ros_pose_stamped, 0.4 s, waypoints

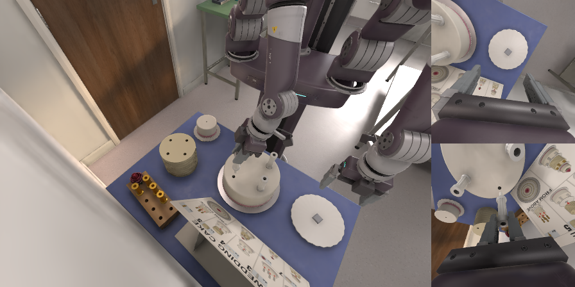R 432 -27 251, 16 -28 -95, 88 48 0, 24. L 400 279 246, 0 0 -100, 0 100 0, 94. Base. Camera 760 67 765, -53 -28 -80, -47 88 0
right_pose: {position: {x: 0.4322, y: -0.0269, z: 0.2507}, orientation: {x: 0.505, y: 0.847, z: -0.082, w: 0.142}}
right_gripper: {position: 0.0239}
left_pose: {position: {x: 0.3996, y: 0.2788, z: 0.2456}, orientation: {x: 0.000, y: 1.000, z: 0.001, w: 0.002}}
left_gripper: {position: 0.0940}
base: {forward: 0.0000, left: 0.0000, turn_left: 0.000}

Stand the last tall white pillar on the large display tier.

right_pose: {position: {x: 0.4311, y: -0.0300, z: 0.2309}, orientation: {x: 0.505, y: 0.847, z: -0.082, w: 0.142}}
right_gripper: {position: 0.0186}
left_pose: {position: {x: 0.3996, y: 0.2788, z: 0.2456}, orientation: {x: 0.000, y: 1.000, z: 0.000, w: -0.001}}
base: {forward: 0.0005, left: 0.0001, turn_left: 0.001}
